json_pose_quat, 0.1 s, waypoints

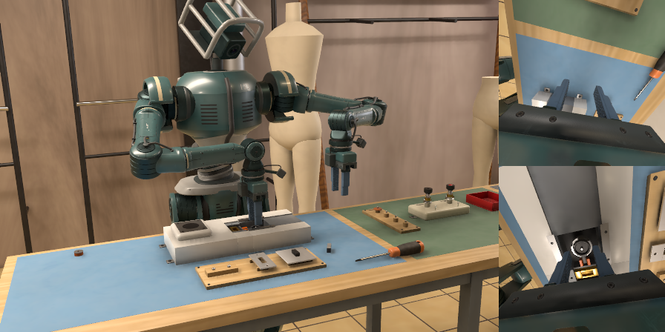R 339 5 66, 1 1 -100, 100 1 1, 40. L 384 264 136, 0 -1 -100, 100 0 0, 47. Base. Camera 1665 -469 556, -92 32 -23, 34 94 -3
{"right": {"position": [0.339, 0.005, 0.066], "rotation": [0.001, -0.702, -0.712, -0.008], "gripper": 0.040}, "left": {"position": [0.384, 0.264, 0.136], "rotation": [0.005, 0.708, 0.707, -0.004], "gripper": 0.047}, "base": [0.000, 0.000, 0.000]}

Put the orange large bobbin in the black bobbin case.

{"right": {"position": [0.326, -0.070, 0.097], "rotation": [0.001, -0.703, -0.712, -0.007], "gripper": 0.042}, "left": {"position": [0.383, 0.264, 0.136]}}
